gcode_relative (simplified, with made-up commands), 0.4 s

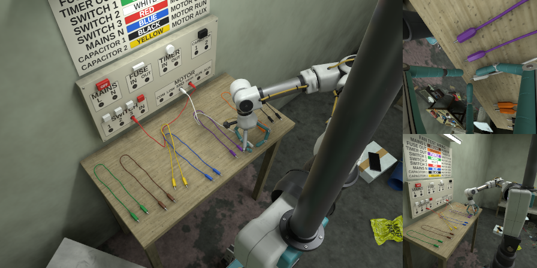R 354 -336 -9, -37 0 -93, 47 -86 -19, 32, tips 0 -22 168, 19 10 167, -20 11 167. Base. Camera -17 295 1036, 44 -41 -80, -66 -75 1

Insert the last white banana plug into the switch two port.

G91 G1 X4.2 Y-4.6 Z13.3 A2.7 B0.6 C6.0 S33.0
M100 (index) -0.2 1.0 0.0
